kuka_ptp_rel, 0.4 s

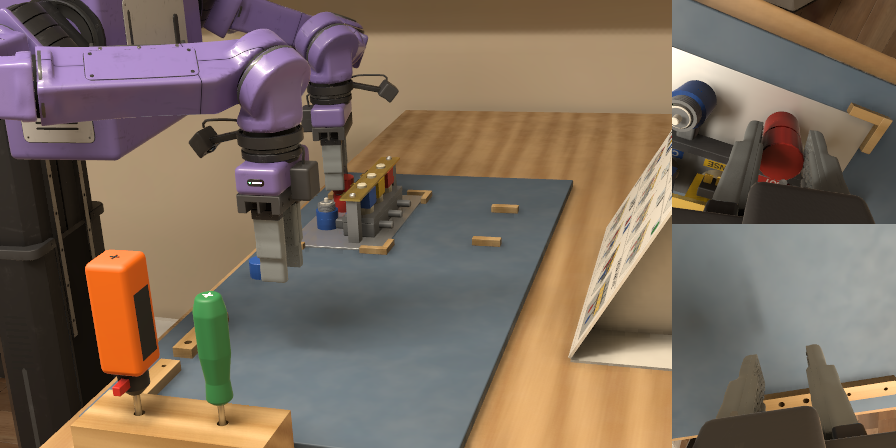R joints 130 83 48 115 -54 -104 66, 430 -391 127, 0 0 -100, -6 -100 0, 35. L joints 57 43 109 130 -66 -127 -47, 351 104 66, 0 0 -100, -13 99 0, 33. Torso joints 741. Base. Camera 807 -1419 558, -27 90 -34, 96 27 -7

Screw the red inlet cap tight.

R: PTP_REL {A1 0.11, A2 0.12, A3 0.04, A4 0.07, A5 0.08, A6 -0.19, A7 0.08}
L: PTP_REL {A1 -6.07, A2 -0.78, A3 6.32, A4 0.13, A5 1.50, A6 -6.36, A7 -42.95}
L: GRIP(0.0)
